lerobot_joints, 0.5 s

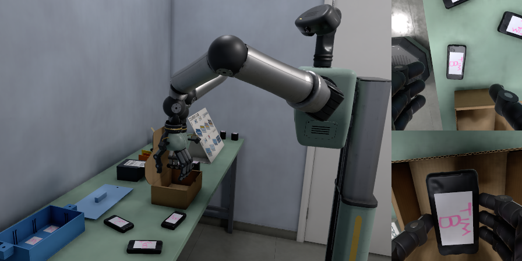R joints 106 -2 -128 71 -58 27 77, 595 -3 151, -2 0 -100, 3 100 0, 51, tips 0 -36 145, 23 33 146, 0 33 146, -23 33 146. L joints 120 42 -128 105 -67 15 -39, 535 270 218, 3 0 -100, 99 -15 3, 77, tips 0 49 145, 23 -46 147, 0 -46 147, -23 -46 147. Torso joints 786. Base. Camera 177 1245 616, 26 -94 -23, -96 -28 3
{"right_j1.pos": 105.9, "right_j2.pos": -1.9, "right_j3.pos": -128.1, "right_j4.pos": 71.5, "right_j5.pos": -57.6, "right_j6.pos": 27.5, "right_j7.pos": 77.4, "right_grip.pos": 41, "right_thumb_x.pos": 0.0, "right_thumb_y.pos": -36.1, "right_thumb_z.pos": 144.9, "right_index_x.pos": 23.0, "right_index_y.pos": 32.8, "right_index_z.pos": 146.4, "right_middle_x.pos": 0.0, "right_middle_y.pos": 32.7, "right_middle_z.pos": 146.4, "right_ring_x.pos": -23.0, "right_ring_y.pos": 32.7, "right_ring_z.pos": 146.4, "left_j1.pos": 120.0, "left_j2.pos": 42.1, "left_j3.pos": -128.3, "left_j4.pos": 105.4, "left_j5.pos": -66.7, "left_j6.pos": 14.8, "left_j7.pos": -39.2, "left_grip.pos": 61, "left_thumb_x.pos": 0.0, "left_thumb_y.pos": 48.6, "left_thumb_z.pos": 145.2, "left_index_x.pos": 23.0, "left_index_y.pos": -46.0, "left_index_z.pos": 146.8, "left_middle_x.pos": 0.0, "left_middle_y.pos": -46.0, "left_middle_z.pos": 146.8, "left_ring_x.pos": -23.0, "left_ring_y.pos": -46.0, "left_ring_z.pos": 146.8, "t1.pos": 785.9, "forward.pos": 0.0, "left.pos": 0.0, "turn_left.pos": 0.0}

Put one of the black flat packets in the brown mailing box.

{"right_j1.pos": 92.0, "right_j2.pos": -4.4, "right_j3.pos": -127.0, "right_j4.pos": 59.3, "right_j5.pos": -57.8, "right_j6.pos": 20.0, "right_j7.pos": 70.4, "right_grip.pos": 29, "right_thumb_x.pos": 0.0, "right_thumb_y.pos": -22.6, "right_thumb_z.pos": 142.7, "right_index_x.pos": 23.0, "right_index_y.pos": 25.2, "right_index_z.pos": 145.3, "right_middle_x.pos": 0.0, "right_middle_y.pos": 25.2, "right_middle_z.pos": 145.3, "right_ring_x.pos": -23.0, "right_ring_y.pos": 25.2, "right_ring_z.pos": 145.3, "left_j1.pos": 107.9, "left_j2.pos": 40.3, "left_j3.pos": -124.4, "left_j4.pos": 100.1, "left_j5.pos": -64.9, "left_j6.pos": 9.3, "left_j7.pos": -40.3, "left_grip.pos": 62, "left_thumb_x.pos": 0.0, "left_thumb_y.pos": 48.8, "left_thumb_z.pos": 145.6, "left_index_x.pos": 23.0, "left_index_y.pos": -46.4, "left_index_z.pos": 146.8, "left_middle_x.pos": 0.0, "left_middle_y.pos": -46.4, "left_middle_z.pos": 146.8, "left_ring_x.pos": -23.0, "left_ring_y.pos": -46.4, "left_ring_z.pos": 146.8, "t1.pos": 785.0, "forward.pos": 0.1, "left.pos": -0.2, "turn_left.pos": 0.0}
